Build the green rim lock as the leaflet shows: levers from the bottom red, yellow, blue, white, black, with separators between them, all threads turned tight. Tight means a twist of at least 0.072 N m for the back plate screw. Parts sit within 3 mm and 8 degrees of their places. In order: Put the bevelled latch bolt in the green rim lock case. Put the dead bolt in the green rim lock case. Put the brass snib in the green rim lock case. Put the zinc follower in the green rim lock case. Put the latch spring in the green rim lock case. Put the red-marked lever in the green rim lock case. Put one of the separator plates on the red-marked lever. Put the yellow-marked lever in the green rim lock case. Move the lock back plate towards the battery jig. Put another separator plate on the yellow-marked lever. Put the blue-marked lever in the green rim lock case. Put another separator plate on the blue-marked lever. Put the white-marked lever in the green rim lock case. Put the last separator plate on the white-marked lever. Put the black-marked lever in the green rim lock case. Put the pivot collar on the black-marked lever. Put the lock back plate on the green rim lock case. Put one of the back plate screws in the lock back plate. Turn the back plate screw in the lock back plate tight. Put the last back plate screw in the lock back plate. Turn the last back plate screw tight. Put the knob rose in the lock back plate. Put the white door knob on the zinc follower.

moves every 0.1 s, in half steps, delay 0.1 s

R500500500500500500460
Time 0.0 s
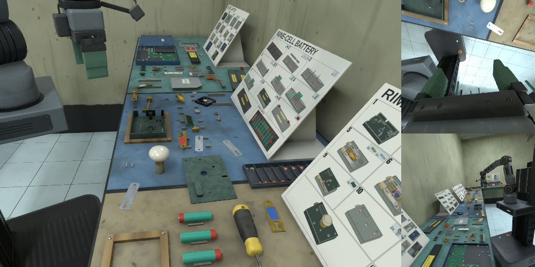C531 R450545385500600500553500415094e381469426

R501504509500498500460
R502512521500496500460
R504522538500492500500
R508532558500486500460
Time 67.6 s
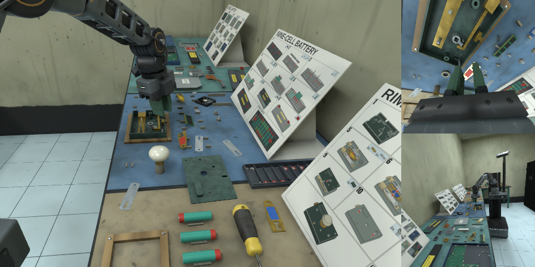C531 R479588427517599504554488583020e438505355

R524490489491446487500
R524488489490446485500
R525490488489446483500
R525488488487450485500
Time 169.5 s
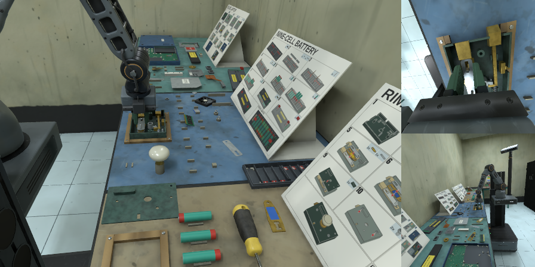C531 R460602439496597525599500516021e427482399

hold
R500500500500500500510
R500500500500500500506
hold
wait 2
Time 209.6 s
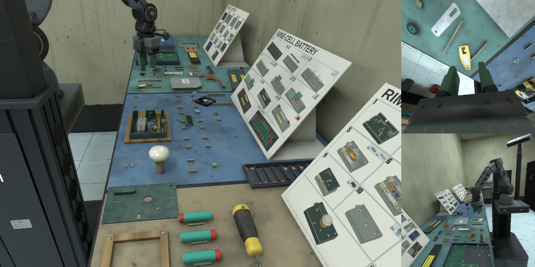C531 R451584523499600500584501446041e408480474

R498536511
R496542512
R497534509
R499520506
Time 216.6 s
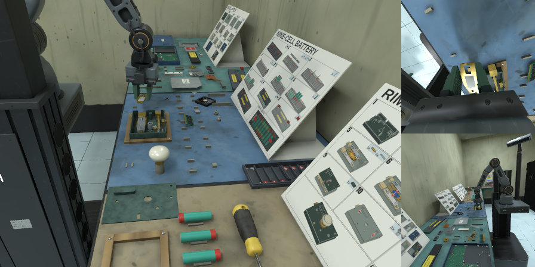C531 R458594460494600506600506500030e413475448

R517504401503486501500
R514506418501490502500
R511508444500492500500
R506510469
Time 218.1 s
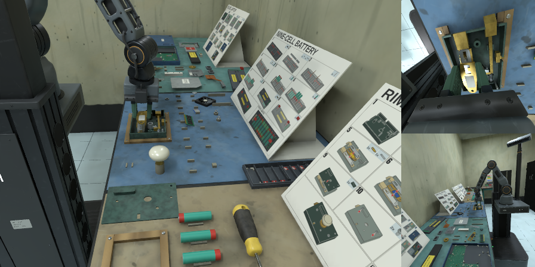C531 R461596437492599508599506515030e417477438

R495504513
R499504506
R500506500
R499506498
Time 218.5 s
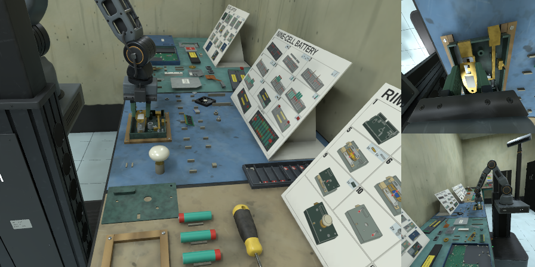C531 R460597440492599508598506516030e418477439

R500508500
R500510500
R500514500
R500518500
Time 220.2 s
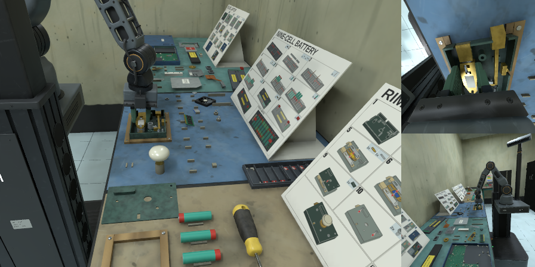C531 R460602439492599508599506516030e421480439

hold
hold
R500500500
hold
hold
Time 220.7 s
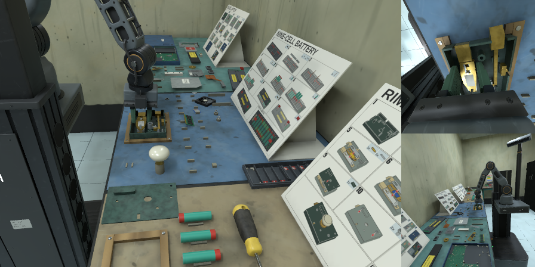C531 R460602439492599508599506516034e422480439

hold
R500498500
R500490500
R500478500
R498466501
R498460501
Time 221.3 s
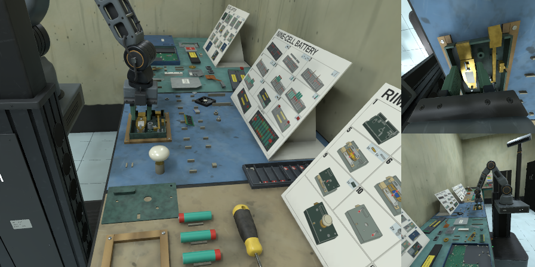C531 R460599439492599508599506516034e420479439

R500466500
R502476499
hold
R500498500
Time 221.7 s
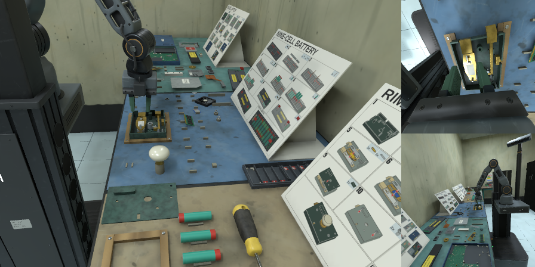C531 R460592439493599508599506516034e414475439

hold
hold
R500500514500504500497
R499500534498510501500
R499500559498518501500
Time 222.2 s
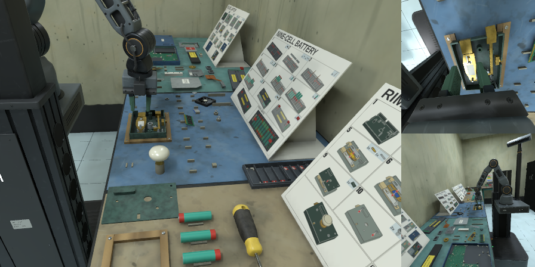C531 R460592441492599508599506515034e413475440

R501502579498528501500
R500502599496542501500
R499500609494550502500
R499500609494554502500
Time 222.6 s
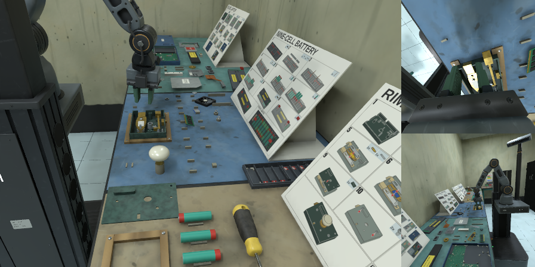C531 R460593458493600507599507492031e413475447

R499502605496558501500
R500502599497560499500
R500502597496558501500
R500502597496558501500
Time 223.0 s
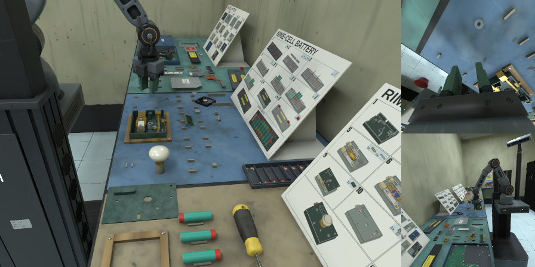C531 R460593481495600505587506451031e414477457

R499502595497558499500
R499500595497560499500
R500500597497560499500
R500502599497558499500
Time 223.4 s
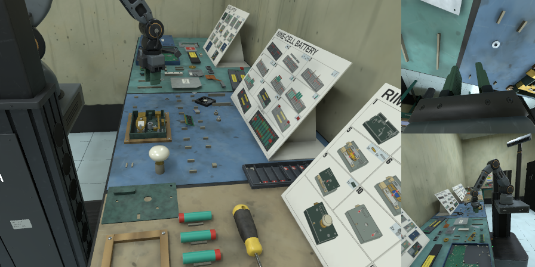C531 R459593502497600502557504418031e415481467

R499502605497558499500
R499502609499556498500
R500502611499552498500
R501502601499542498500
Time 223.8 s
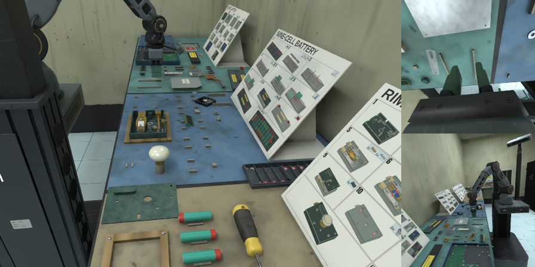C531 R459593525499600501516501401031e416487479

R501502584499532498500
R501500558500520500500
R499500534502510499500
R501500516502504499500
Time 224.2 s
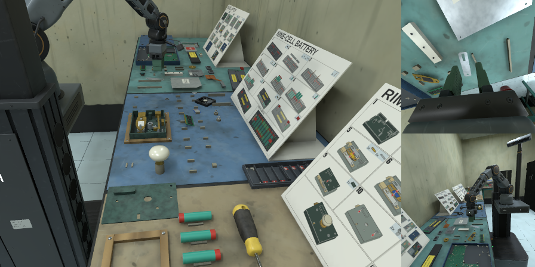C531 R459594543499600499490499400031e417495489

R501500504
hold
R500500500
hold
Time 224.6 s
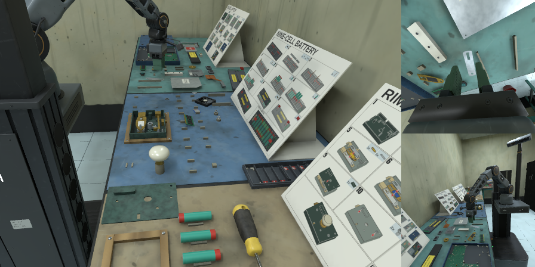C531 R459594545500600500489500401031e417496490

hold
hold
R498508501503500493469
R498516504507498488500
R498518504507498486500
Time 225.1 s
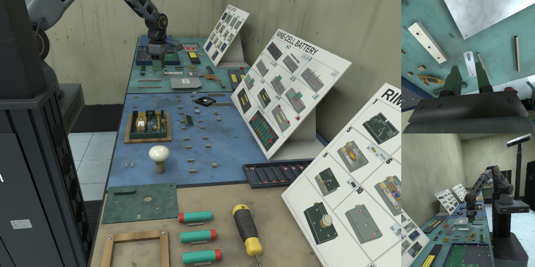C531 R459595546503600502489502401031e417496490

R498518504507498486500
R496518505507498486500
R497518507507498486500
R499518506507498486500
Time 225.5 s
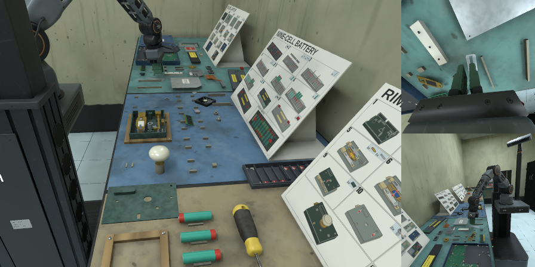C531 R458599547514599507491509401005e415495490

R498518504507498486500
R497516502506498491500
R498514501
R500514500
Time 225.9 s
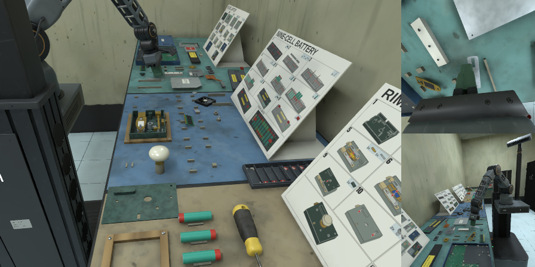C531 R458603548522597512493514401000e414495491

R500512500
R499508498
hold
hold
R500504500
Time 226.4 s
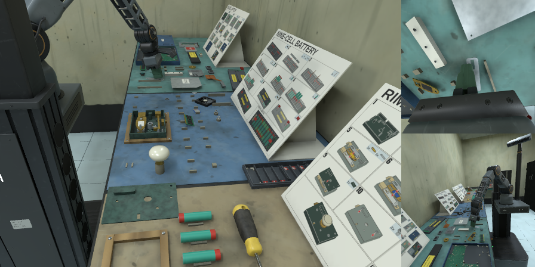C531 R458605548522597512493514401000e414497492

R500506500
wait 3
R484506498
R466506496
R448506494
R439506493
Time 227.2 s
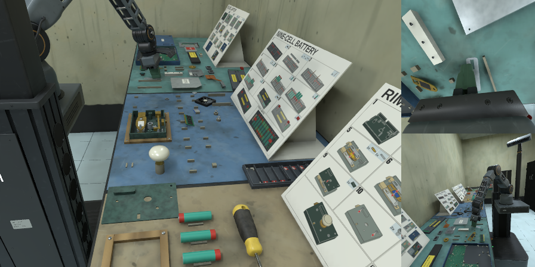C531 R455605547522597513493514401000e412496492

R437506492
R437506492
R447506493
R462506494
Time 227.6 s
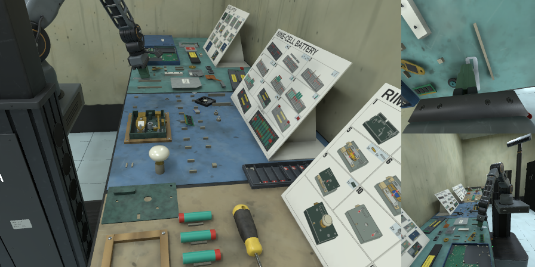C531 R442605546522597513493514401000e406492492

R482506498
R493506500
R497506499
hold
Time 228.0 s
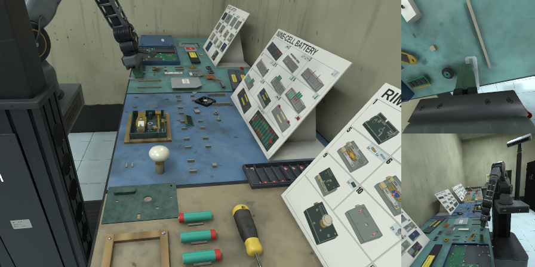C531 R437605546522597512493514401000e404491492

hold
R497494499
R497484499498500501531
R499486498496500505500
R498496497493502512500
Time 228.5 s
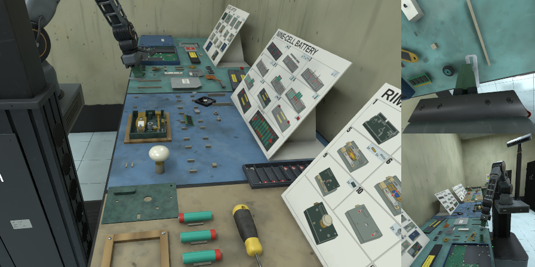C531 R436603545521597512493513401000e403490491

R495502496493502514500
R495500496493500514500
R495500496493502514500
R493500497493502514500
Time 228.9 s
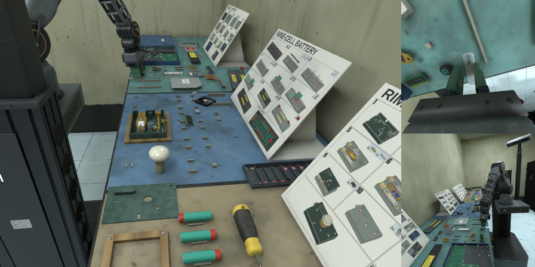C531 R435603544511599506491507401028e405490491

R493502497491500516500
R495502496492500513500
R498508497496502508500
R499514498
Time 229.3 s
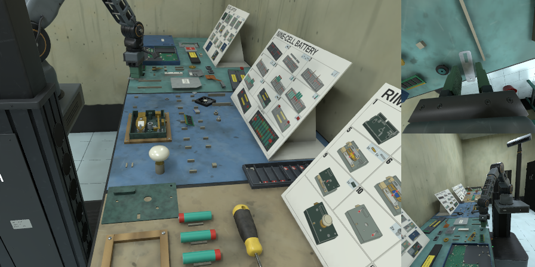C531 R434603544500600500490500401031e407492492

R500518500
R500516500
R500508500
hold
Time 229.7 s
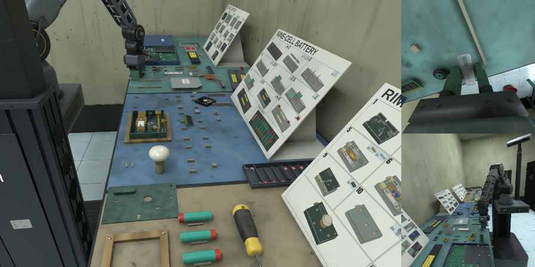C531 R434606544500600500489500401031e408494493

hold
R500506500500500500494
hold
hold
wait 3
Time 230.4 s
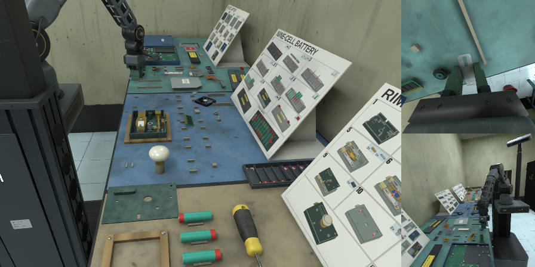C531 R434606544500600500489500401025e408494494

R500504500500492500500
R499504498500478500500
R497504499500468500500
R497504499500464500500
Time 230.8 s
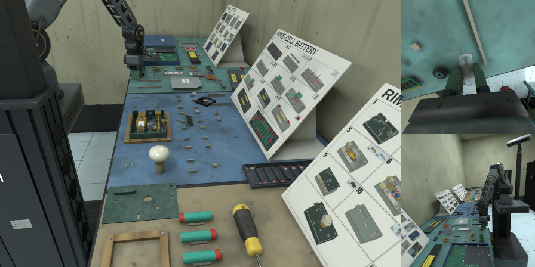C531 R434606544500600500497500400025e407494493

R499504498500464500500
R498504497500466500500
R497504499500466500500
R497504499500466500500
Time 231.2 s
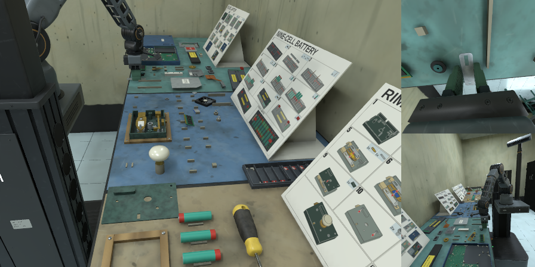C531 R433606543500600500523500403025e407494493

R497504499500466500500
R496504498500466500500
R497504499500464500500
R499504498500466500500
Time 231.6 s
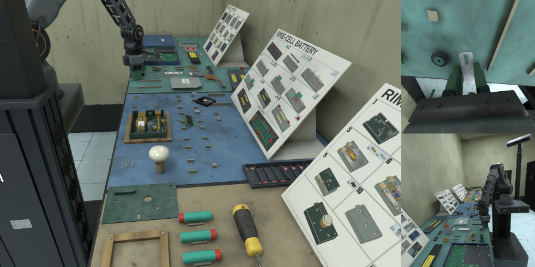C531 R433606543500600500548500412025e407493493

R499504498500466500500
R497504499500464500500
R498504501500464500500
R498504501500464500500
